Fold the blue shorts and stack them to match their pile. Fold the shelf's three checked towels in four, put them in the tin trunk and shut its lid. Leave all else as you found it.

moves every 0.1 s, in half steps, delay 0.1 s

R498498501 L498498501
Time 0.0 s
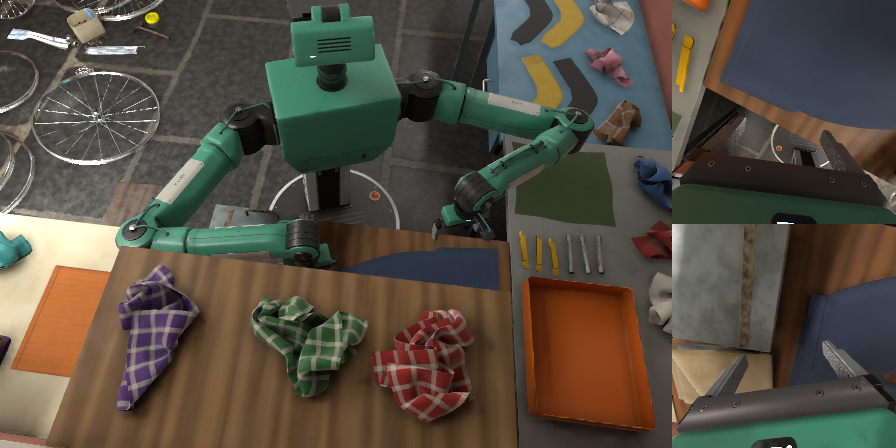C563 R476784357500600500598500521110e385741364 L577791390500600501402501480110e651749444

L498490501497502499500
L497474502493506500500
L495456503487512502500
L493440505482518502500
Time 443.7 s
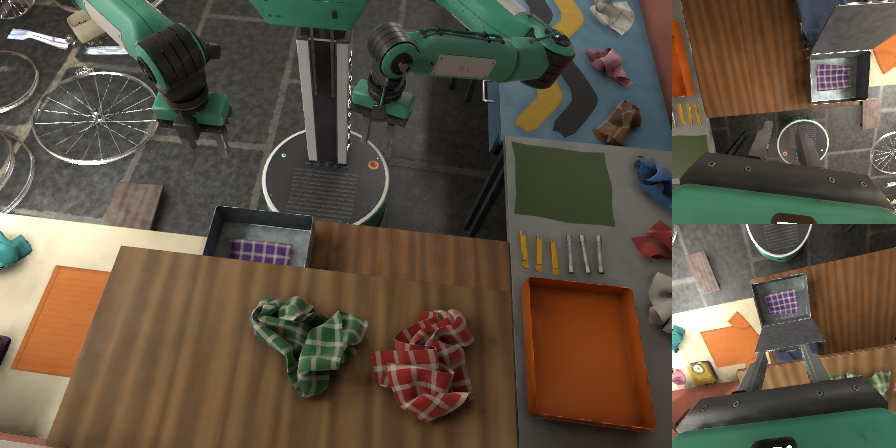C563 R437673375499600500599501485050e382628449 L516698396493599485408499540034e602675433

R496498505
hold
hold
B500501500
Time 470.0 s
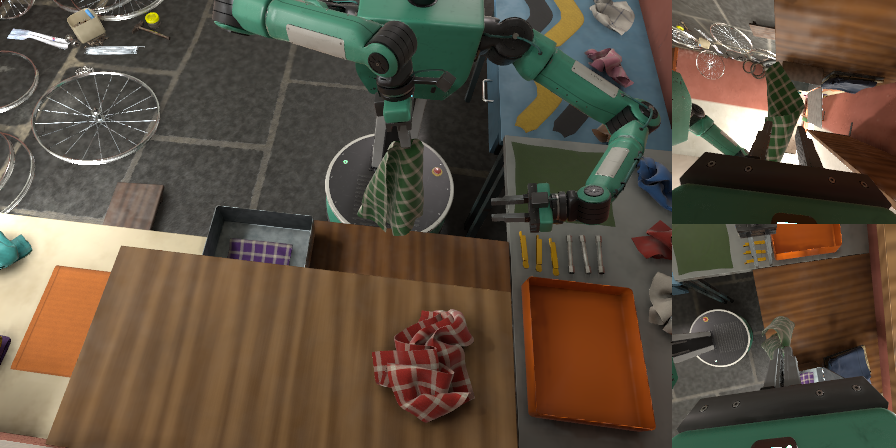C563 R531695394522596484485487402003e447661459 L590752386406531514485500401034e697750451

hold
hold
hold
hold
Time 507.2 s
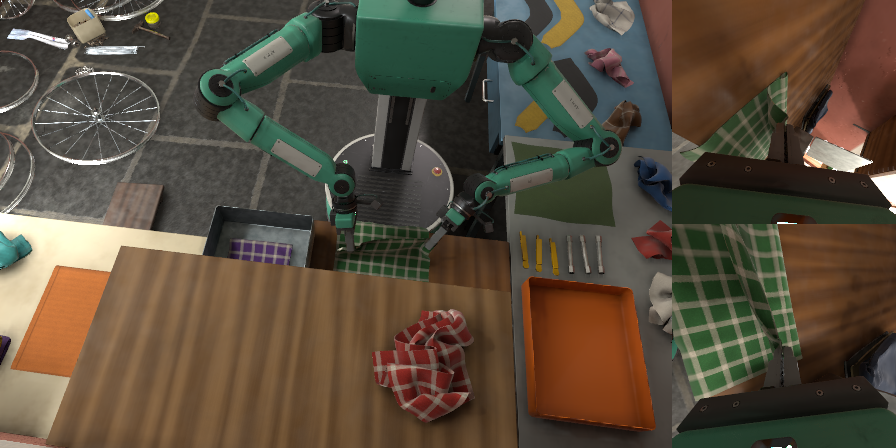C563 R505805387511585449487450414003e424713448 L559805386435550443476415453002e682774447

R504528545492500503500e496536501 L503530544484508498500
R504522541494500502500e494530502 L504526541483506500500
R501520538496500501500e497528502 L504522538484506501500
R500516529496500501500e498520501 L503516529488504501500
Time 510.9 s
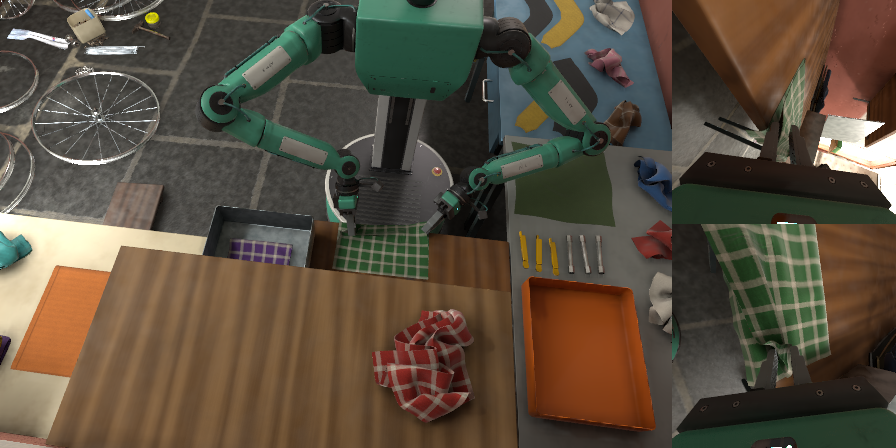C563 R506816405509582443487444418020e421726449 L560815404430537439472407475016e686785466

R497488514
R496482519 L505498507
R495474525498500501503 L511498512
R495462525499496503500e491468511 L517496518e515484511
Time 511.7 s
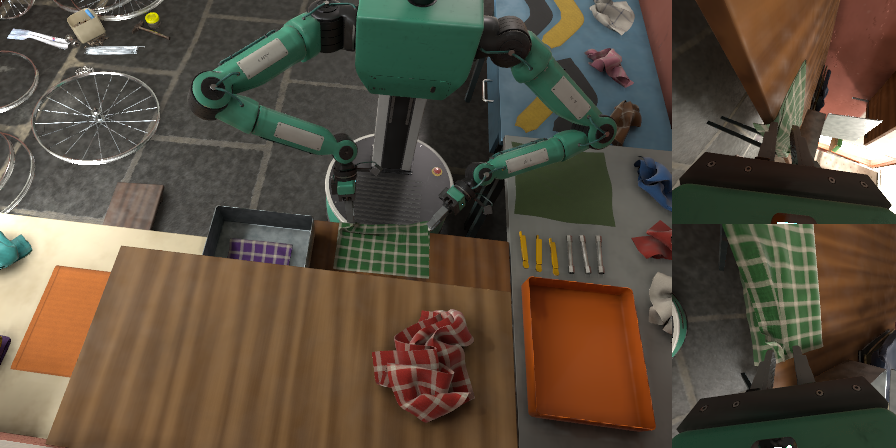C563 R506805412511583446496446416026e418718454 L565815408430537439472407475019e691781470

R510456486508468512503 L523502523500510500508
R514460485508468512500 L522502521500512500500
R519468482508470512500 L520500518500510500503
R529484475509470513500 L513500513500508500500
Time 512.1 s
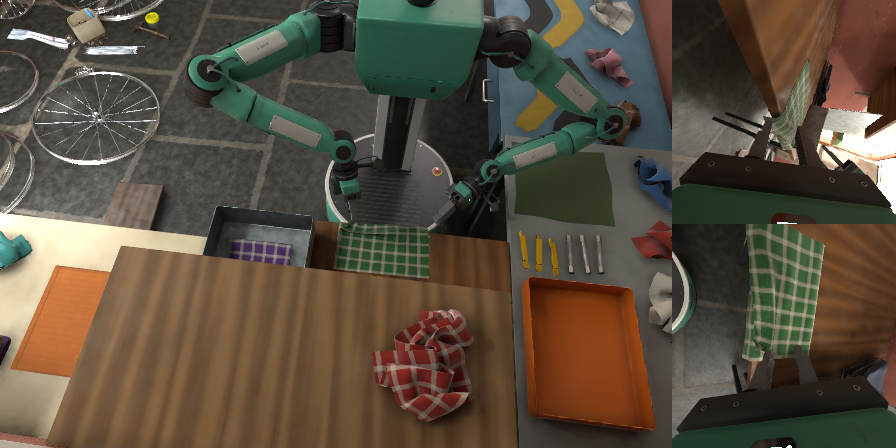C563 R508796409516587454520452415031e419707455 L570815412427538443470407477035e696776474

R539496469511468512504e553466461 L508502509500506500500
R544504465510468510500e561472458 L506500505
R546504464508468512500
R545502467508468512500 L499498503
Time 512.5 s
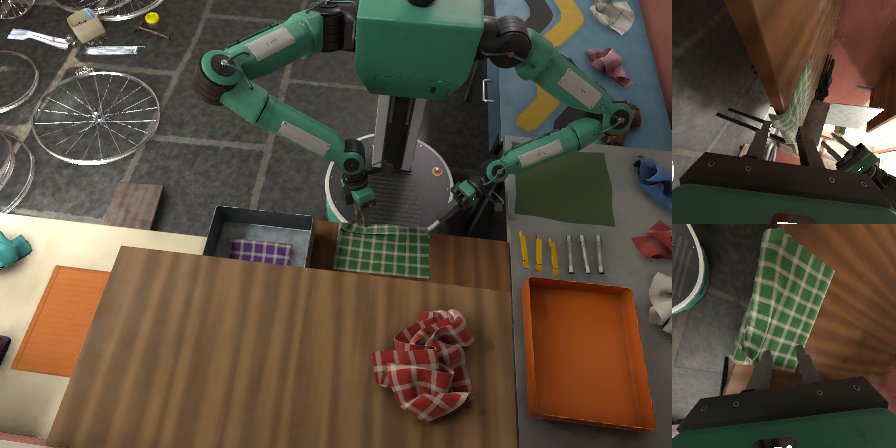C563 R515795402517592464543461419035e429699447 L573815414424538447469407478038e698772475

R545502467508470512504
R542504466508470512500
R542504466508468512500
R544502468510468510500
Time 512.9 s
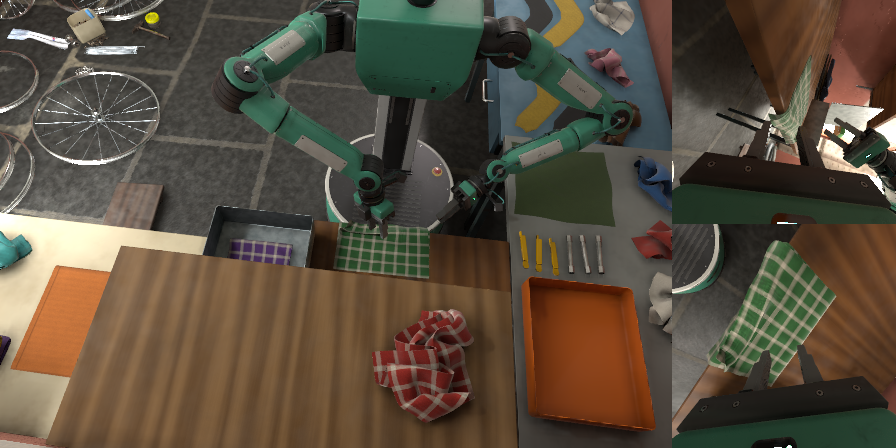C563 R525796394516595474564470429039e442697439 L573815414424538447469407478038e699772475

R544502468508470512504
R542504466508468512500
R541502465507468510500
R541502467508468512500
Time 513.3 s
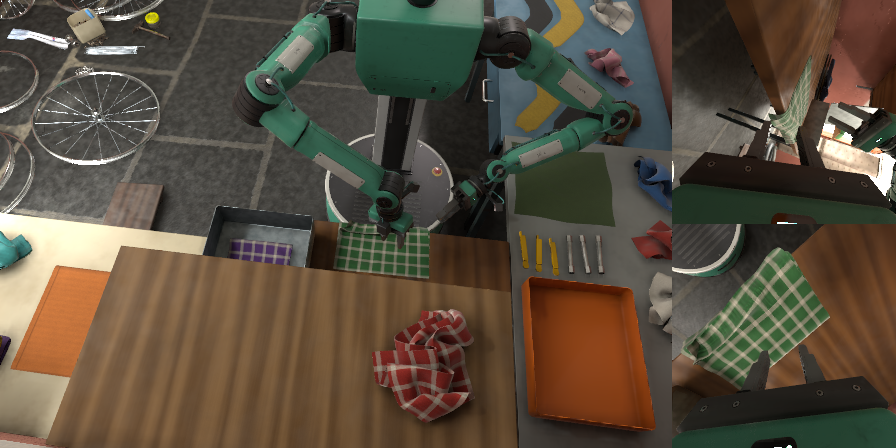C563 R534797386512598484581481445043e454701432 L573815414424538447469407478038e699772475

R541502467508470512504
R541502467508470512500e568526475
R540502466507468510500e570522479
R537502470507472510500e565528482
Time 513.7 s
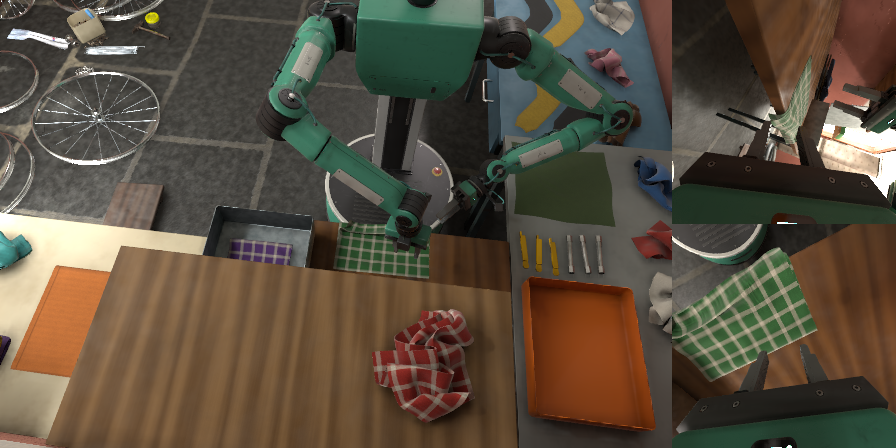C563 R543798378507600493593491464047e467707426 L573815414424538447469407478038e699772475

R531502474506476508500e560526486
R523500480505482507500e546524490
R514498485503488505503e533518495
R507498495501494502500e518508498
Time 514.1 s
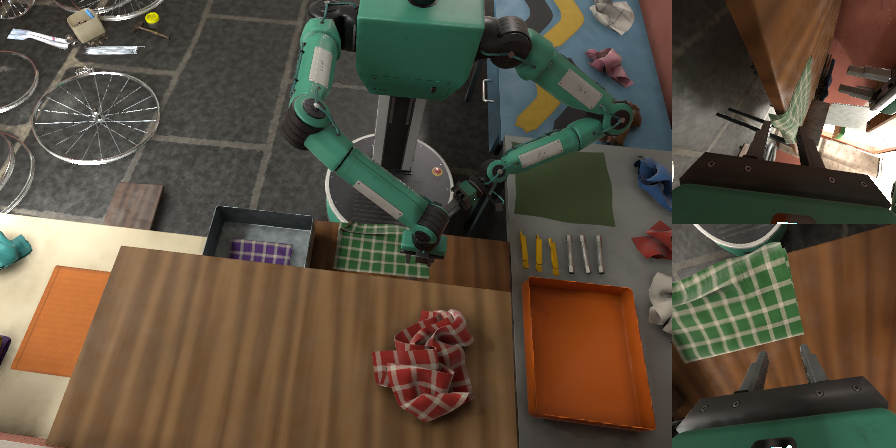C563 R550799372501600499598499482047e479711423 L573815414424538447469407478038e698772475

hold
hold
hold
hold
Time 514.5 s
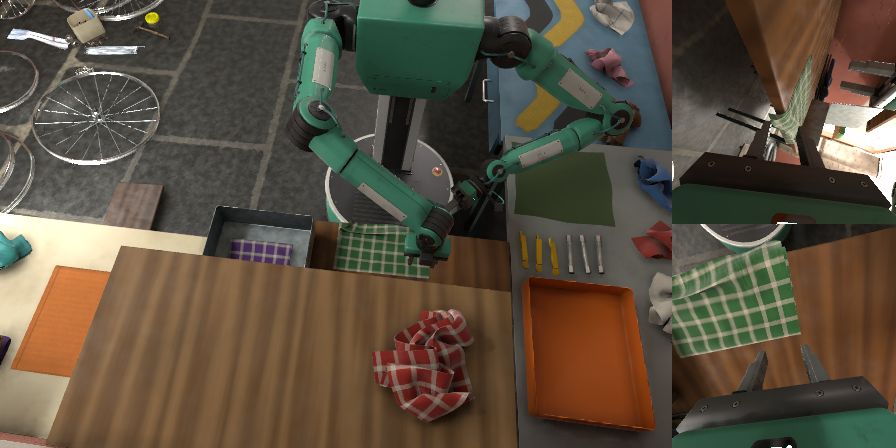C563 R551799371500600500599500484050e481712423 L573815414424538447469407478038e698772475

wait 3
L497498502
hold
L497498502
hold
hold
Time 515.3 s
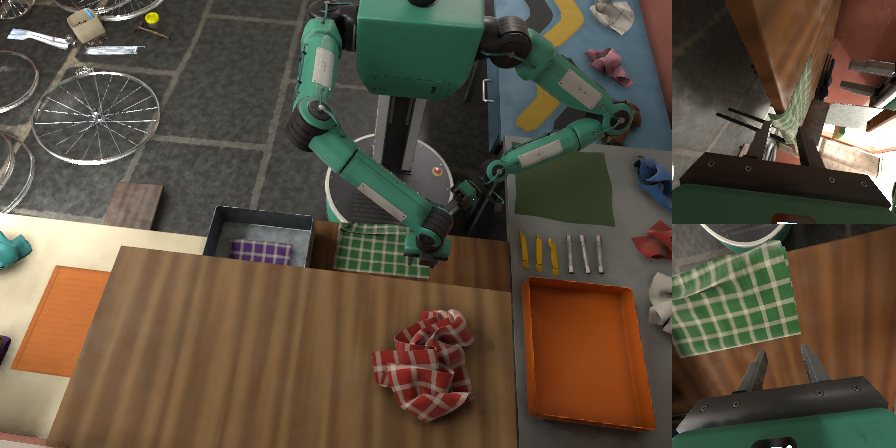C563 R551799371500600500599500484050e481712423 L572815414424538447469407478038e698772475

R501510502
R501522502
R504534502
R504542502
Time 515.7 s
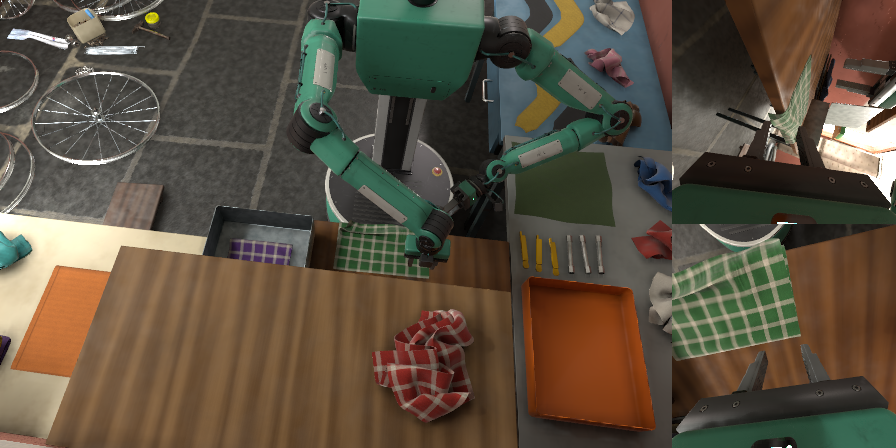C563 R552802371500600500599500484050e482714423 L572815414424538447469407478038e698772475

R506548501
R506548501
R504542502
R499536503
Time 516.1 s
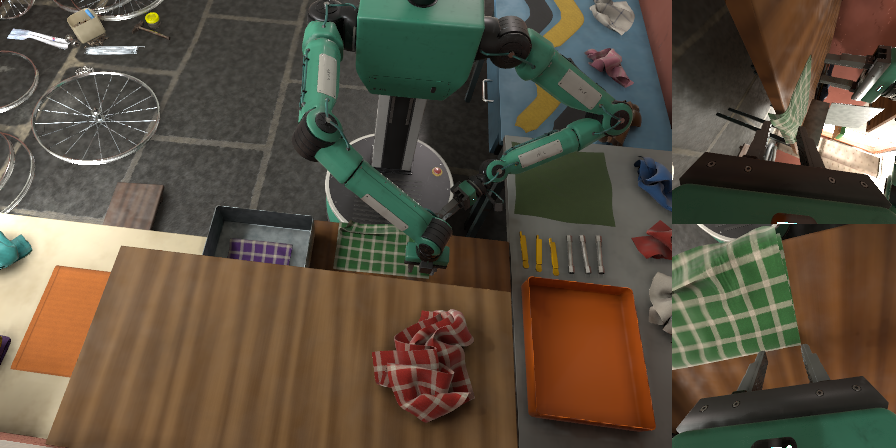C563 R553813371500600500599500484050e484720422 L572815414424538447469407478038e698772475

R498526504
R498518501
R498508501
hold
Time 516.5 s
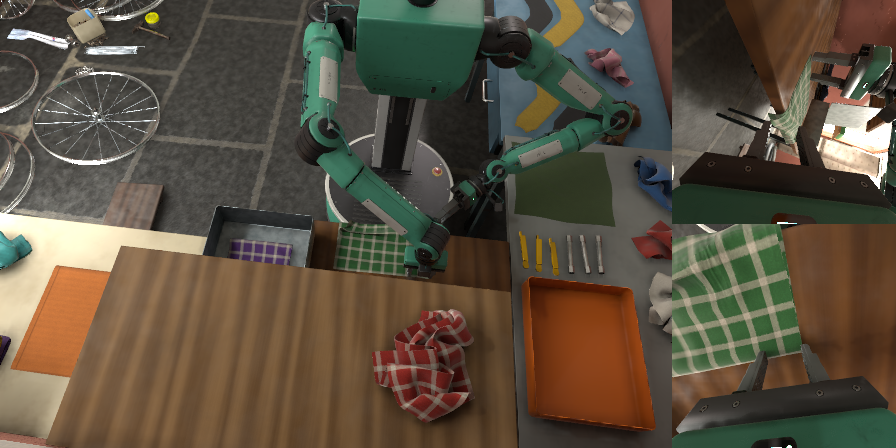C563 R553818371500600500599500484050e485724422 L572815414424538447469407478038e698772475

hold
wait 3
R499500503
R499504503
R499504503
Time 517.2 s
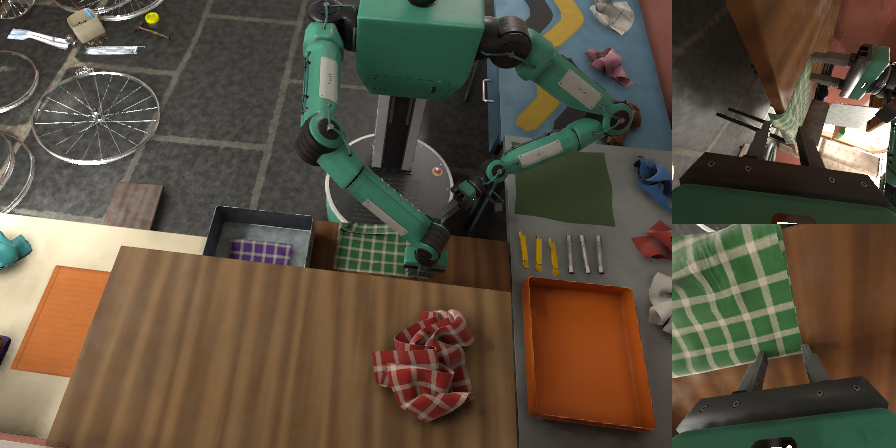C563 R553819371500600500599500484050e485725422 L572815414424538447469407478038e698772475

R498504501
R498504501
R498504501
R498506501
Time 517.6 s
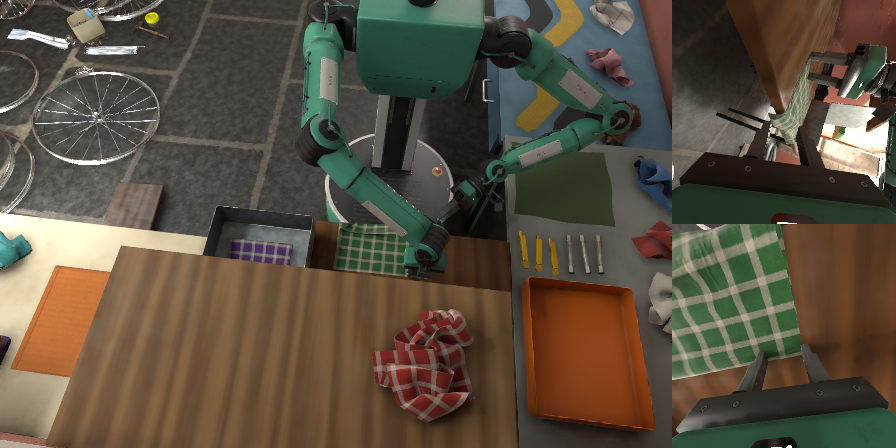C563 R553820371501600500599500484050e486726422 L572815414424538447469407478038e698772475

R498504501498500501493
R497504502
R495504503500500500490
R492504503500500500494
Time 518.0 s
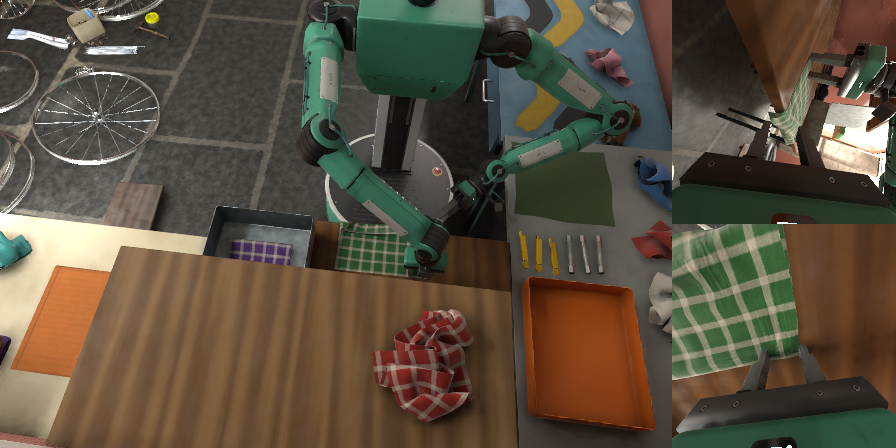C563 R553820371500600500599500484040e486726422 L572815414424538447469407478038e698772475

R492504503500500500490
R491504504
R491504504500500500495
hold
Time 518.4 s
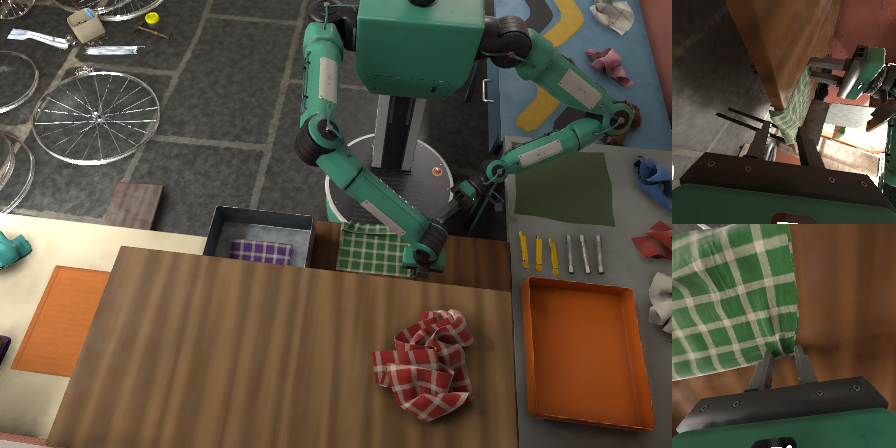C563 R552820371501600500599499484025e485726422 L572815414424538447469407478038e698773475

R492504503498500501494
R491504504
R491504504501498502493
R492504503
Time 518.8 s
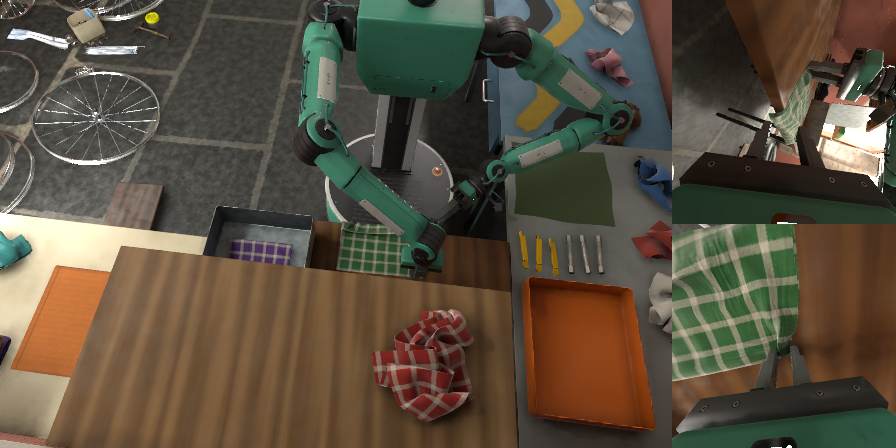C563 R551820371500600500599499484013e484725422 L572815414424538447469407478038e698772475

R492506503500500500495
hold
R493504505498500501495
R491504504
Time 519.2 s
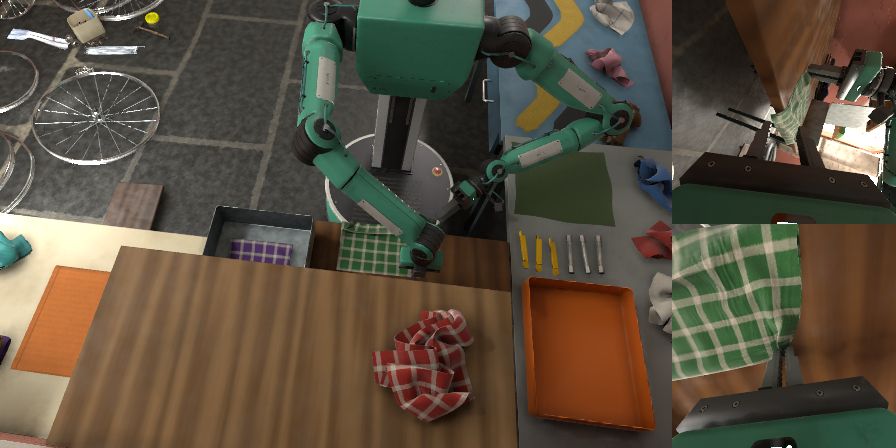C563 R551820371501600500599499484003e483725422 L572815414424538447469407478038e698772475

hold
hold
R495506503
hold
R495504503
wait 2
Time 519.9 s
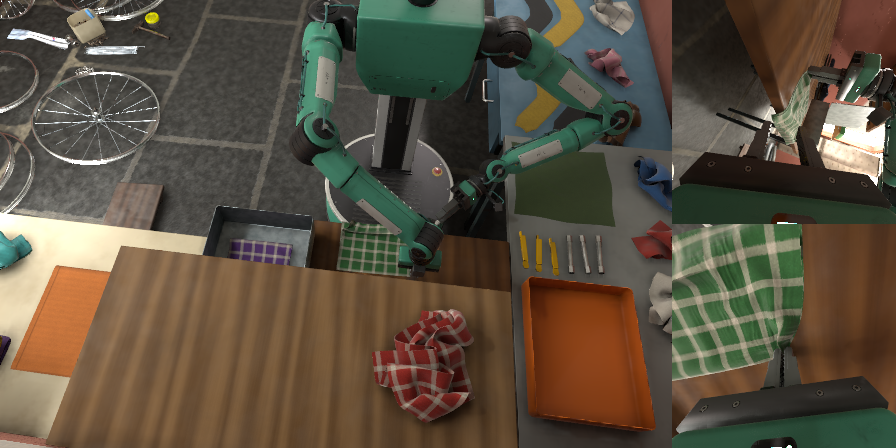C563 R550820372500600499599500484003e482725422 L572815414424538447469407478038e698772475

R497504502 L497504499
L493510497
R496502501 L492514496
R494500499 L491518494
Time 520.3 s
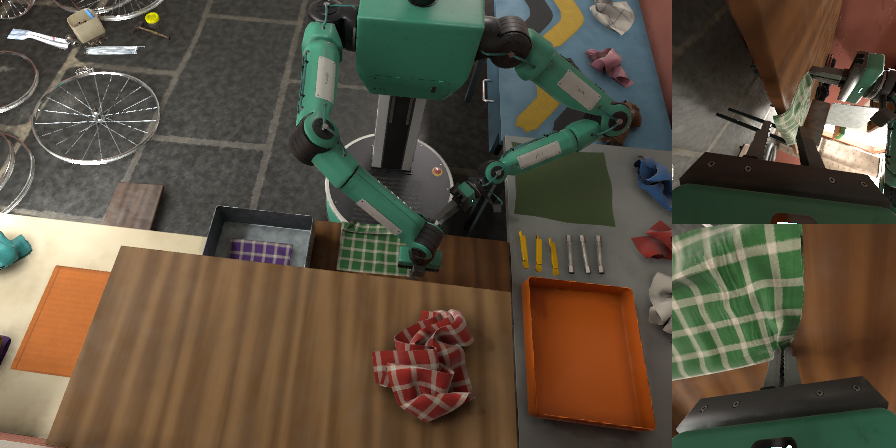C563 R550820372500600500599500485003e482725422 L571817414424537447470407478038e698774475

R494500499501500502500 L491518494
R497498499 L491516497
R497498499 L495512496
L496508498
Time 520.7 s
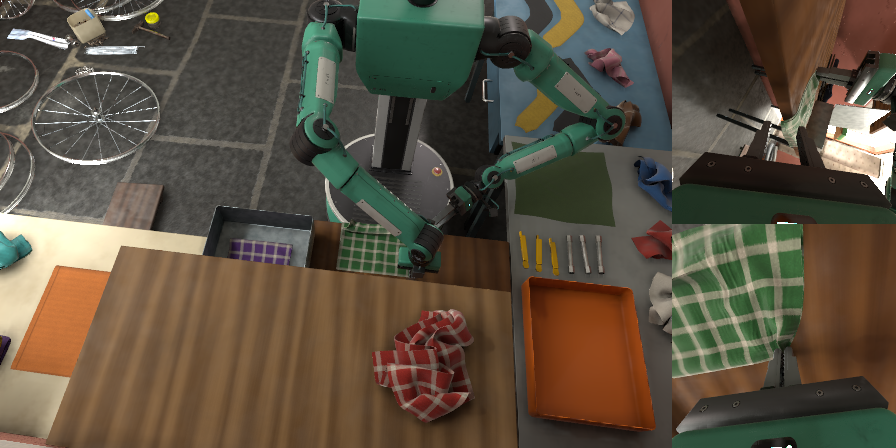C563 R549820371500600500599501484003e482725422 L570821413424538447469407478038e695777474

hold
hold
hold
L489498495
L478498489
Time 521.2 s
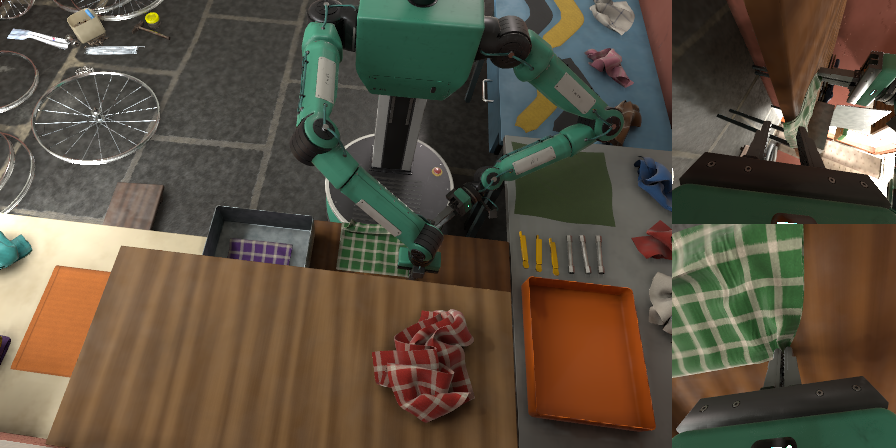C563 R549820371499600500599501484003e482725422 L570822412424538447469407478038e695778474

L473500485
L474500486
L475498488
L478498489500500500496
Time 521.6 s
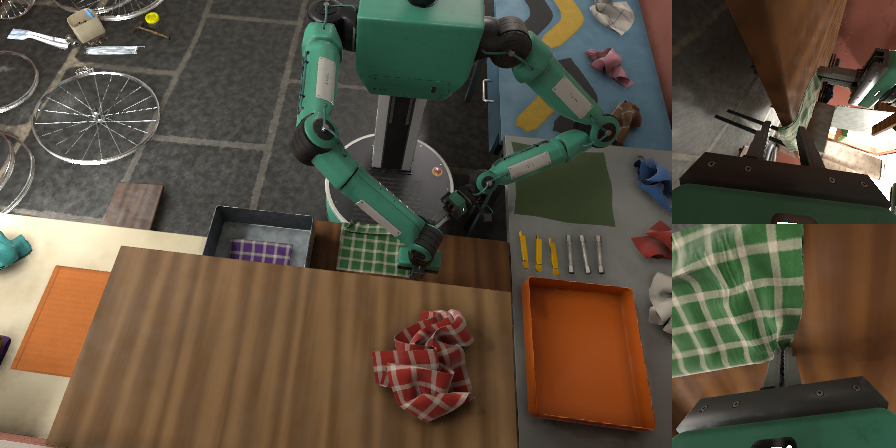C563 R549820371499600500599501484003e482725422 L565822409424538447469407478038e691781470

L487496495
L497494499500500500495
L503494505
L503494505500500500488
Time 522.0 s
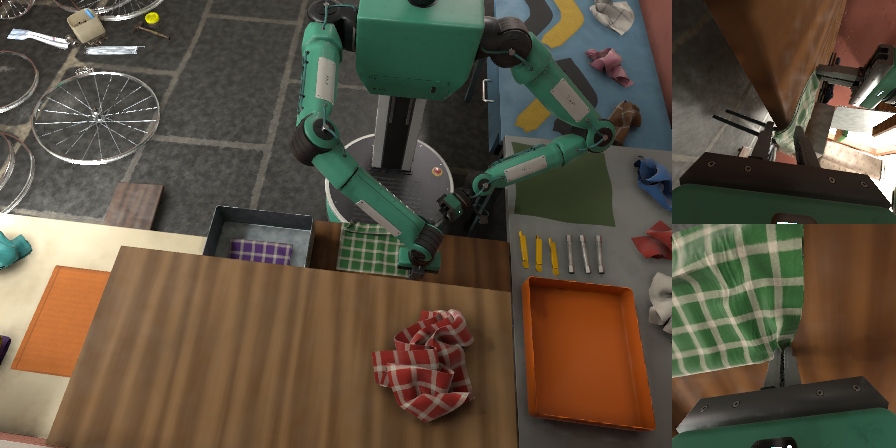C563 R549820371499600500599501484003e482725422 L562821407424538447470407478030e689782467

L502494506
L501492504499500498491
L499492503499500498491
L498494501500500500495
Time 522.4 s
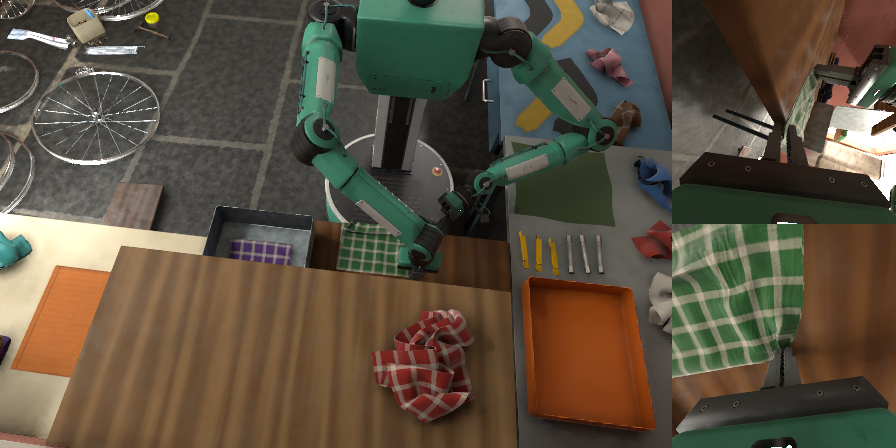C563 R549820371499600500599501484003e482725422 L563820408424538446469407478008e690781468

hold
hold
hold
hold
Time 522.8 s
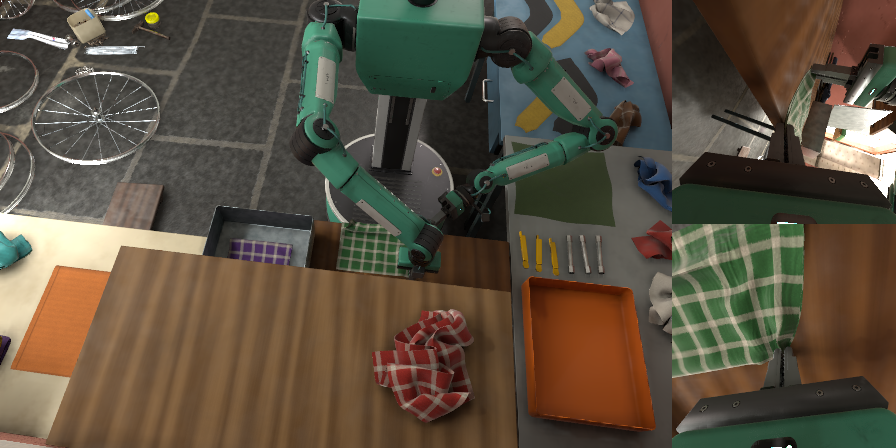C563 R549820371499600500599501484003e482725422 L563819408424537446470407479003e690781468

hold
hold
hold
hold
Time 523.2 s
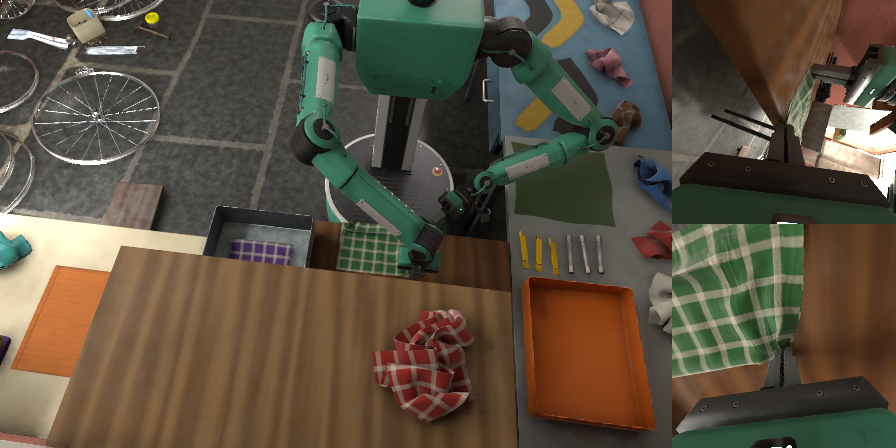C563 R549820371499600500599501484003e482725422 L563819408424537446470407479003e690781468

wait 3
R498494501 L498496501495502496500
R498490501 L498488501488504493500
R499484503 L496480501482506491500
R498480504 L496472501475506488500
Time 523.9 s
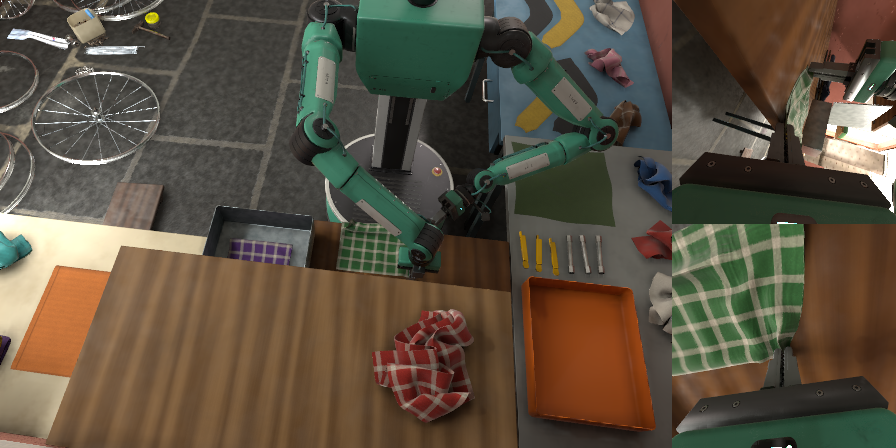C563 R549819371499600500599501484003e482724422 L562818408424536446467407484003e690781467

R498478504501500497500 L496470501472506488500
R498476501 L494470502474508486500
R498476501 L491468501480506482500
R497474502 L490468500489504476500
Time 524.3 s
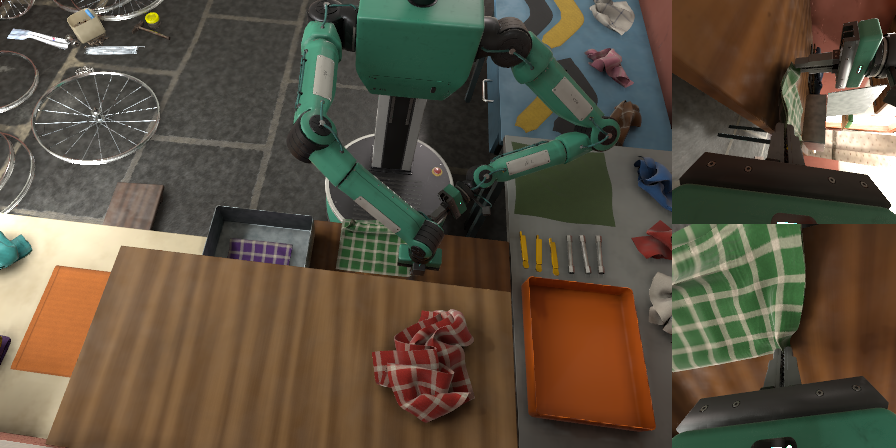C563 R549814371501600500599500484003e481722422 L562812408424533443458410504003e690780466

R496474501500498500500 L488468501493502471500e491458434
R494474499 L489468502496502469500
R496472501 L489468502497502468500
R496472501 L489468502497502468500
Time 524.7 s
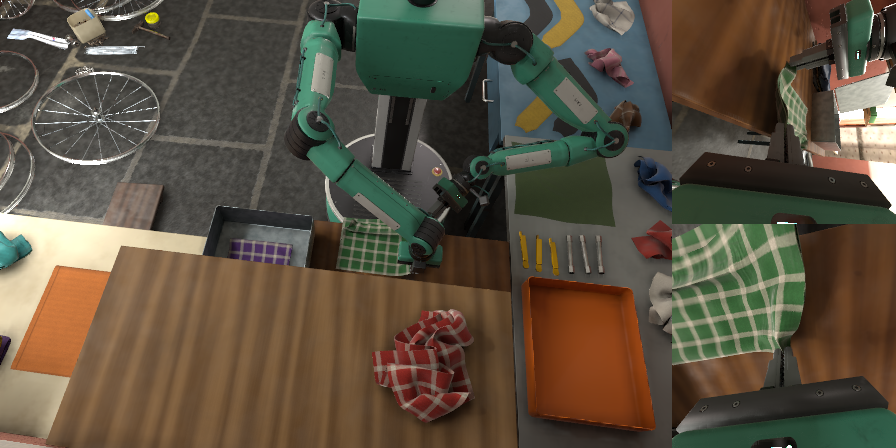C563 R548809371500600501599500485003e480719422 L560805407432545442440421509003e689772454

R496472501 L489466502497500471500
R496472501 L490464500497500471500
R493464500 L487460499496502469500
R490456500 L484452501497502468500e449472428
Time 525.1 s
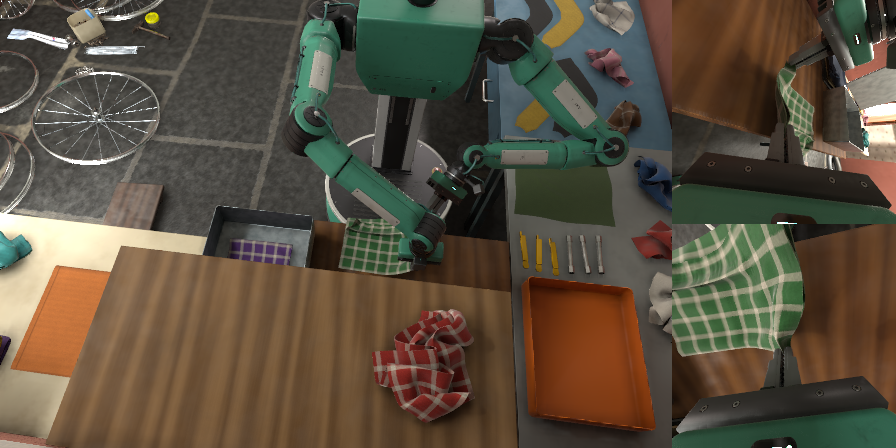C563 R548803370500600500599500485003e478716423 L558798407443558441424436512003e683767443

R488448501503500501500 L481446504497500468500e443466423
R488444501 L479442502499500470500
R487442499502500499500 L481440501499500470500
R487444499502500499500 L481442501499502470500
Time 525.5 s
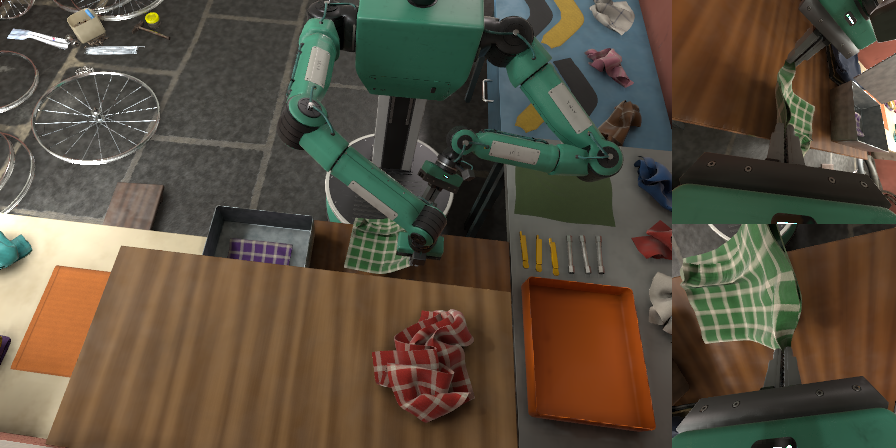C563 R546792370500600502599500485003e476710424 L554787407457568441412455514003e671761427

R487442499504500499500e495476506 L478442500497502468500
R486444500504502499500e493476507 L480440499497502471500
R474442501502510499500e484472508 L479440497499510477500
R461442503502518499500e472472512 L479442495500518483500
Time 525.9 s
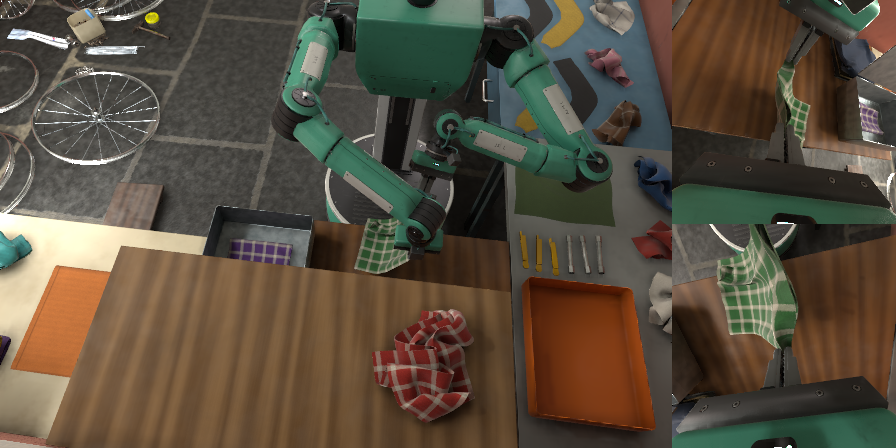C563 R543780369501600504599500484003e474704425 L550774406471575440404476517003e655751414

R453440503504520499500e469472514 L479442495501522487500
R456442503504522499500 L479442495501522487500
R456444503503522501500 L479442495500522486500
R456442503502520499500 L479442495500522486500e479450487
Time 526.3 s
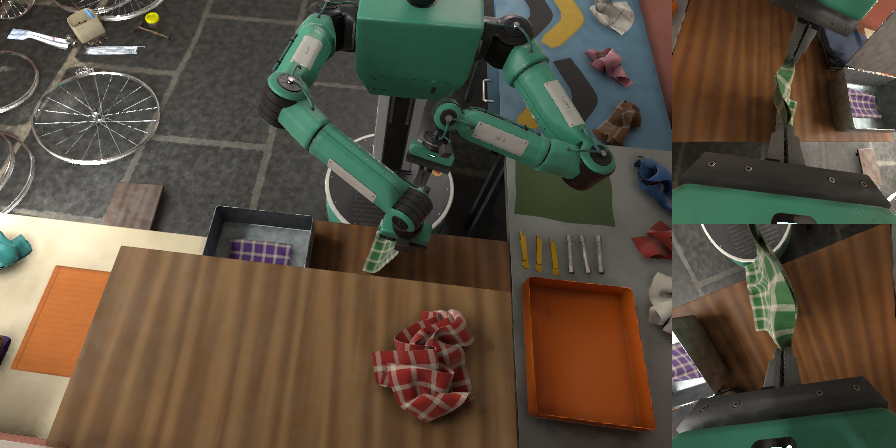C563 R533768369502600506595500468003e467697429 L546762405470578445406486531003e650740410

R453440503503520498500 L479440495501522487500e483450490
R453442503504522499500 L479444495501524487500e483458492
R457450505503526501500 L480450492502526489500e489466495
R460458508502526499500 L482458488502526492500
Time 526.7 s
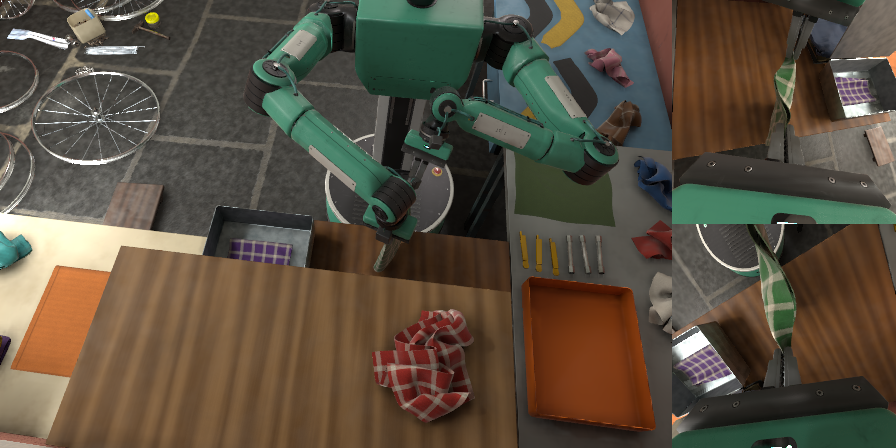C563 R524756369504600508589500454003e460692433 L542751403469582451412495547003e645729408

R460468513502528499500 L485466486501528494500
R459470514502530499500 L485470486501530494500
R459470514500530500500 L485472486502530496500
R460470513500530500500 L485470486502530496500
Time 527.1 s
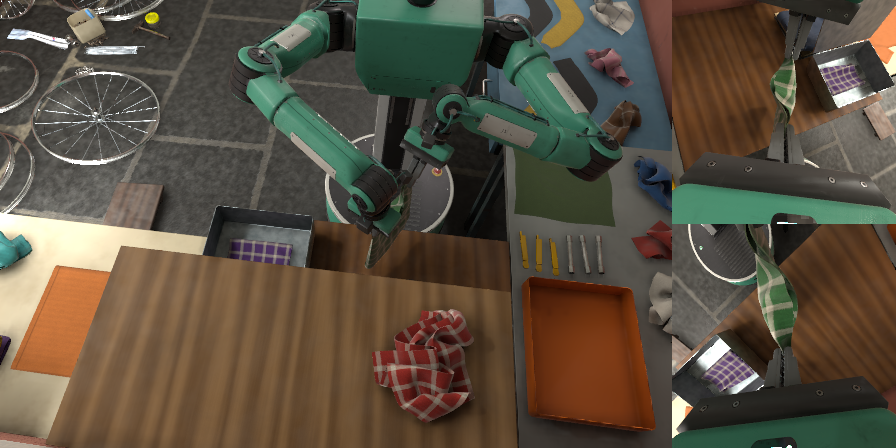C563 R515749372507600507577500436003e452687438 L539744399464584460424499565003e645725407

R460470513502530499500 L487470485502530496500
R460470513502530499500 L487472485501530494500
R460468513500530500500 L485472486501530494500
R461470514500530500500e478480525 L485470486501530494500
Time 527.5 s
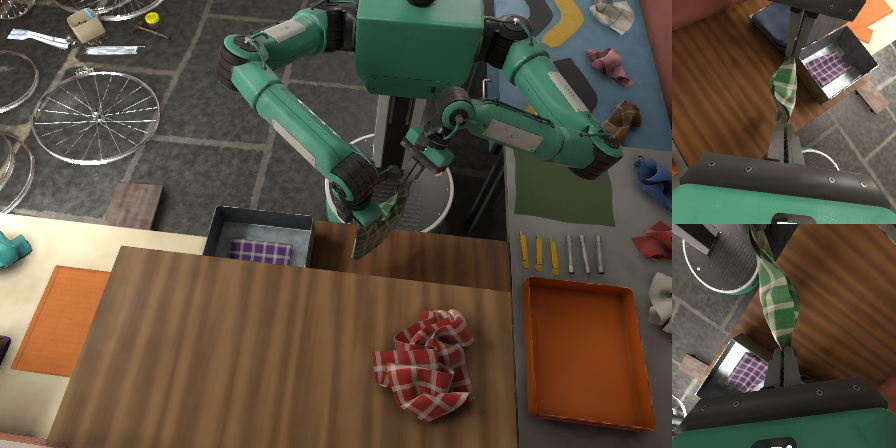C563 R507743374509599506560500420003e445684443 L536738395459586470440500580003e644723407

R461470514502530499500 L488470486502530496500
R461470514502530499500 L490472485502530496500
R466474511500530500500 L486476480502530496500
R471480510500530500500 L484482477501530494500
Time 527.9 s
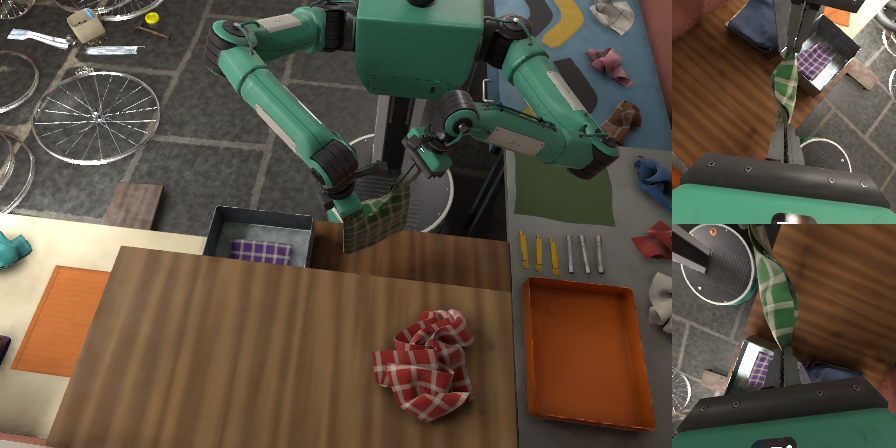C563 R498737377510599505541500409003e439680449 L533732392457588481460500592003e641721406

R476484511500530500500 L484484472499530496500
R479486512501530502500 L484486472499530498500
R480486509501530502500 L484488472501530497500
R480484509500530500500 L485488471499530496500
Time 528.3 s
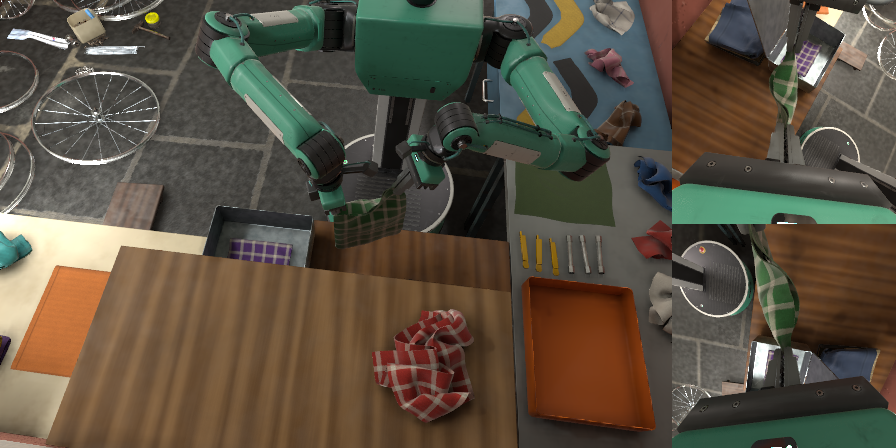C563 R493734378510599503520501402003e435677454 L529729386456589492481500598003e636721405

R478486510500532500500e491488518 L485486471499530496500
R479486512500532500500e492486517 L484486472499528496500e463486496
R482486510500528500500e493490514 L486488476499526498500
R484488508500522500500 L490490478499524498500
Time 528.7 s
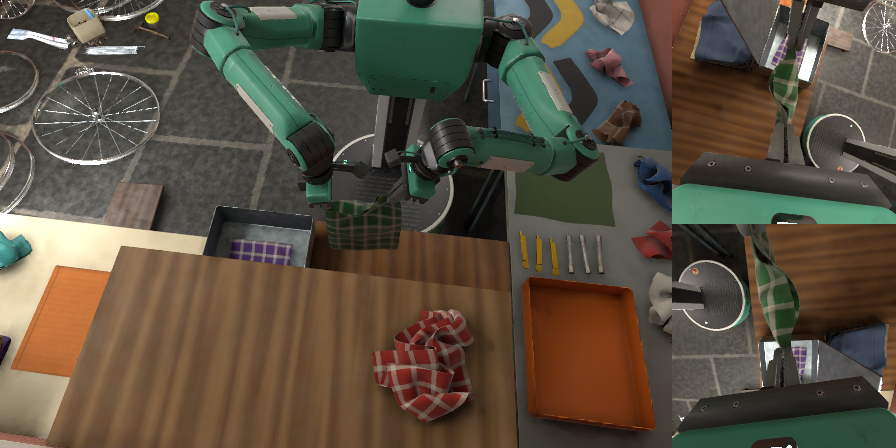C563 R488731380511599500497501400003e433674458 L525727379458591502503500600003e628719404

R488490508500516500500 L494492485499518498500
R493492505500512500500 L495492489499512498500
R498494504500508500500
L501498502500502500500
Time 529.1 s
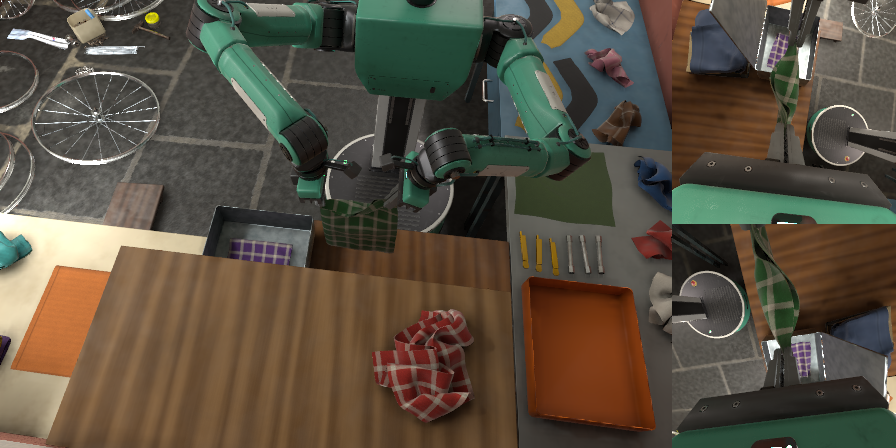C563 R486730381511599499485501401003e431673461 L523725375460591506515500599003e623717403

hold
hold
hold
hold
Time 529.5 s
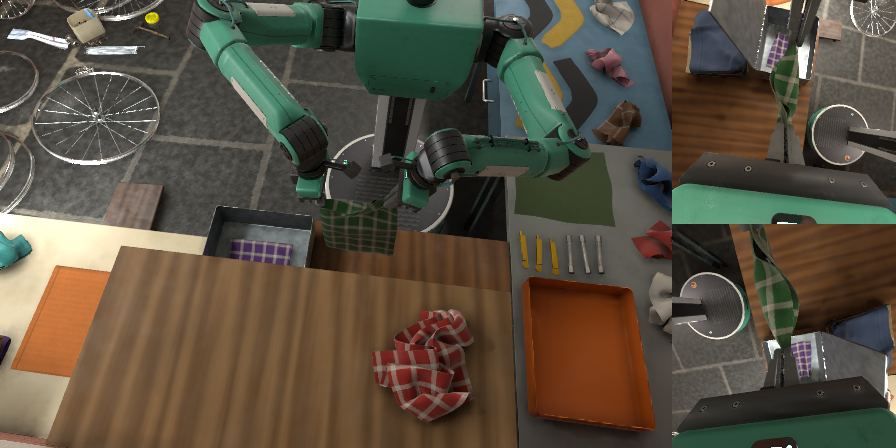C563 R486730381511599499485501401003e431673461 L523725375460591506516500599003e622717403

hold
R504498502 L504498502
hold
hold
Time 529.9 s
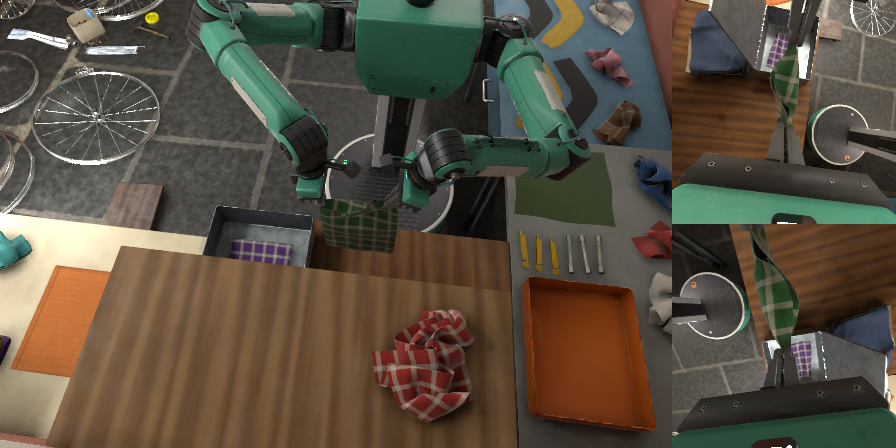C563 R486730381511599499485501401003e431673461 L524725375460591506515500599003e622717403

R502498503
hold
hold
hold
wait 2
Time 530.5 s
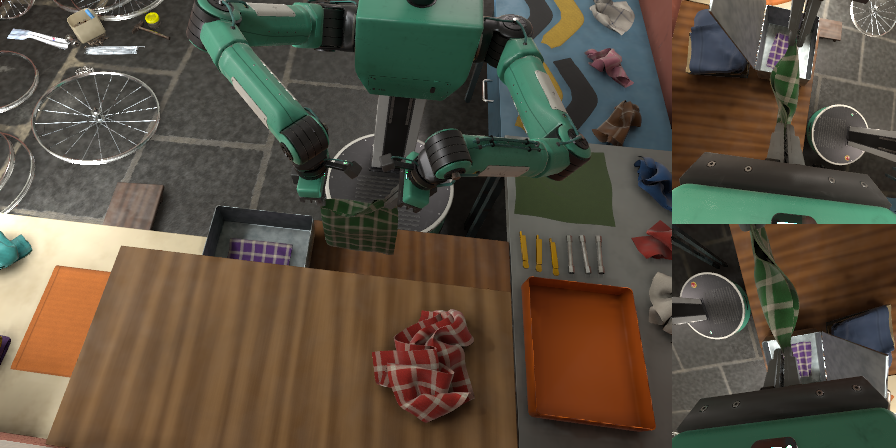C563 R486730381511599499485501401003e431673461 L524725375460591506515500599003e623717403

hold
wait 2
B500494500
B500483500
B500470500
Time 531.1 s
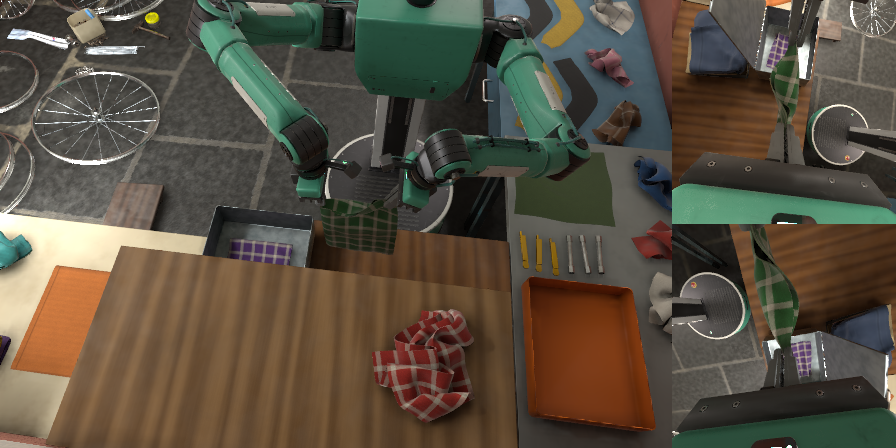C563 R485730381511599499485501401003e430673461 L523725376460591506515500599003e622717403

B500459500
R491500504499500498500 B500450500
B500443500
R499498503 B501438500
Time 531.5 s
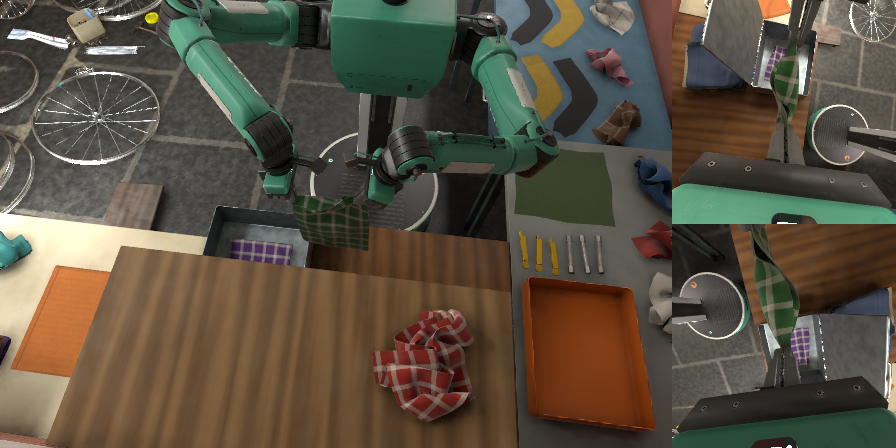C563 R466730384511599499485500401003e414673464 L504725379460591506515500599003e605717406

B501435500
B500435500
B500437500
B501442500
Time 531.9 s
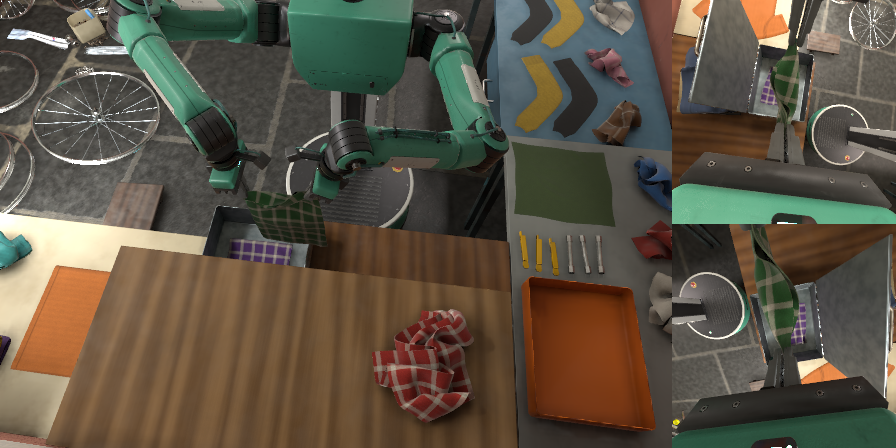C563 R438730388511599499485500401003e387673468 L476726382460591506515500599003e578717410

B501449500
B500458500
B500468500
B500481500
